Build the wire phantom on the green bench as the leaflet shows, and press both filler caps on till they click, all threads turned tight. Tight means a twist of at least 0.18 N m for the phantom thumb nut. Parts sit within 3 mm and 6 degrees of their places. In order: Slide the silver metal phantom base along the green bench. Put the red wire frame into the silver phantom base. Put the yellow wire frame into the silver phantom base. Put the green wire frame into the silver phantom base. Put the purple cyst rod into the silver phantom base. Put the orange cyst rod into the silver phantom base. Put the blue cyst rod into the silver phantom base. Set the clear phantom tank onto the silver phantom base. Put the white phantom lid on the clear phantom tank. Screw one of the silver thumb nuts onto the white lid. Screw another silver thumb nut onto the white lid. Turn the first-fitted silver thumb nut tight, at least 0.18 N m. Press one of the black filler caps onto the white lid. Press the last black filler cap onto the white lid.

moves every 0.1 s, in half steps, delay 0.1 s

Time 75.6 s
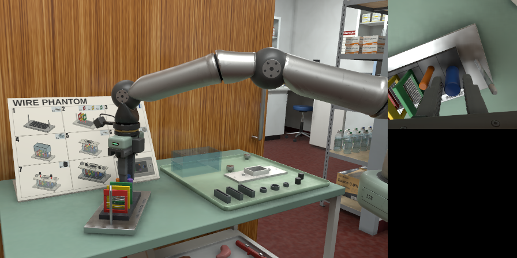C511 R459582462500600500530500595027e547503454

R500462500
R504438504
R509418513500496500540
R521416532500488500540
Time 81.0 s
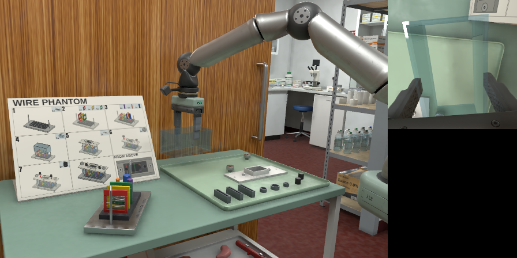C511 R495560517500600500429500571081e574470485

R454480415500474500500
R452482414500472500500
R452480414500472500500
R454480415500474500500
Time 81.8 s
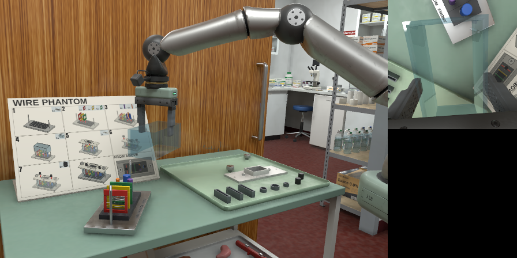C511 R473551476500600500405500533081e561477467

R452490414500472500500
R452498414500474500500
R458514420500476500500
R464532433501478501500
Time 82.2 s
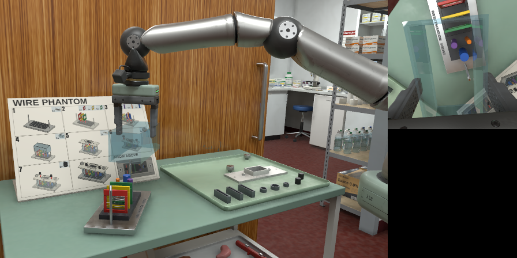C511 R463550456500600500401500512081e552490456

R475556458501486501500
R488572481499494501500
R497580494
R500578497
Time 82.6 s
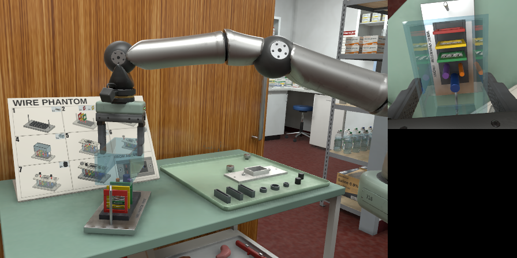C511 R458561448500600500400500503081e549497453

R500558500
R500534503
R501516501
hold
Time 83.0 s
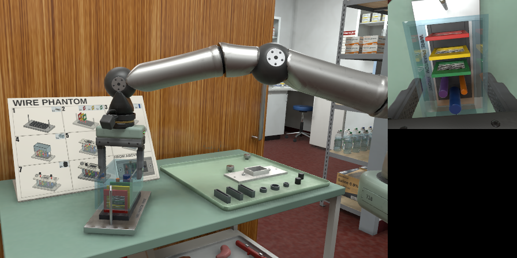C511 R458575448500600499400500503081e548501454

hold
hold
R500504500501498499500
R501508499
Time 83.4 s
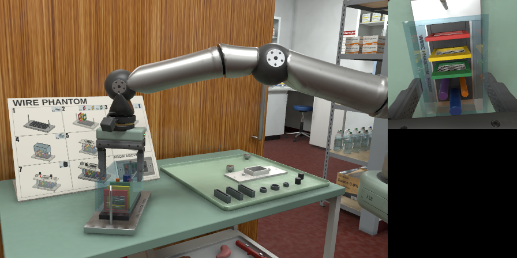C511 R458575448500600500400500503081e548501454

R501510499
R500510500
R500510500
R500510500
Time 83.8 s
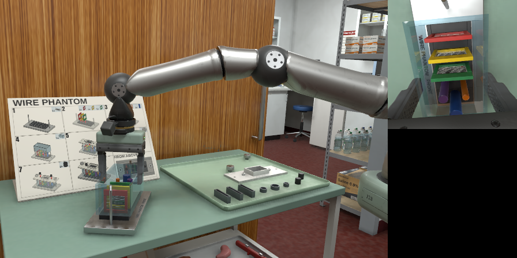C511 R458577448500600500400500502081e547502453

R501510501
R500512500
R500508500
R500504500
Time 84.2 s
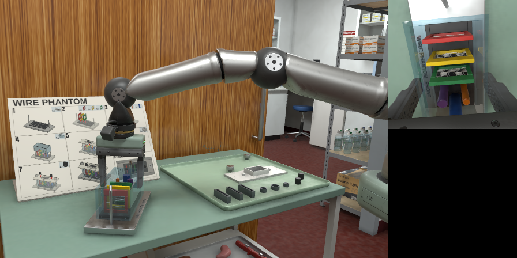C511 R458580448500600500400500502081e547503453

hold
hold
R500502500500500500510
hold
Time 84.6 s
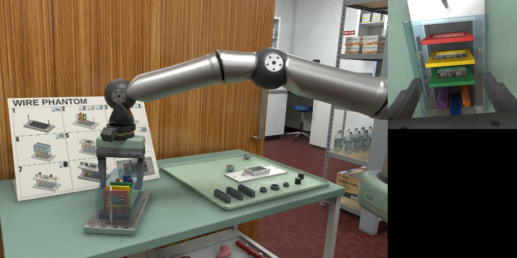C511 R458580448500600500400500502081e547503453

hold
hold
R500492500
R500476500
R504452502
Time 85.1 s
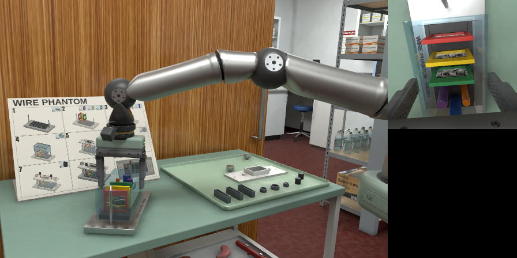C511 R458579448500600500400500502091e547503453

R508430506500502500500
R523424520500506500479
R543434536500512500500
R561454550500516500500
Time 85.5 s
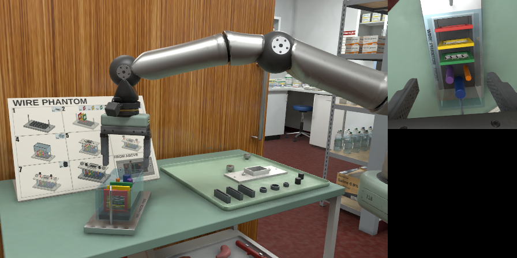C511 R462565451500600500400500506077e550493455

R572476559500520500500
R577494562499522499500e555428547
R577506562499522499500e553440544
R574514562500520500500
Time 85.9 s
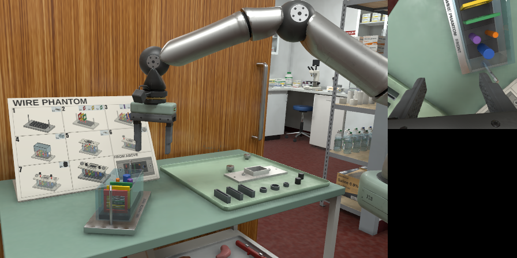C511 R478561465500600500402500521070e562474464

R576516561500520500500
R577518562500522497500
R576518564500522497500
R574518562500520500500
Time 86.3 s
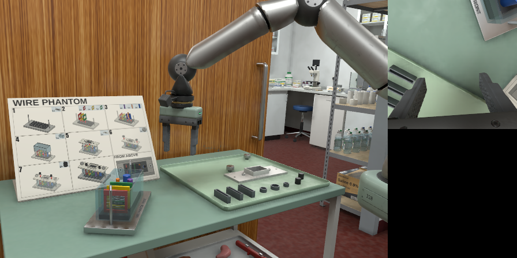C511 R497565480500600500408500539070e576462472

R576518564500522500500
R576518564500522500500
R576518561500520500500
R576518561499520499500
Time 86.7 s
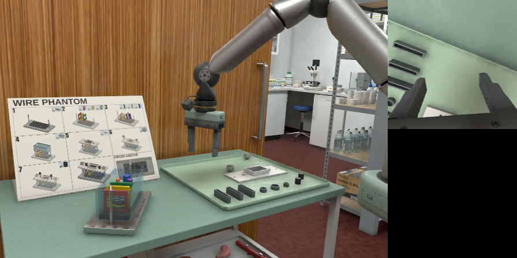C511 R512569493499600500414499552070e583457476

R576518564499522499500
R574518562501522499500
R576518561501520499500
R576518561500520500500
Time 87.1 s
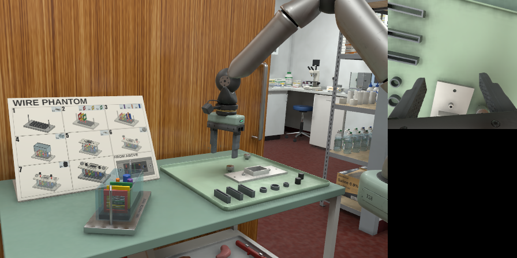C511 R529573507500600500424500565070e590454480

R576520564500522500500
R574522562500522500500
R573524561500520500500
R572528559500520500500
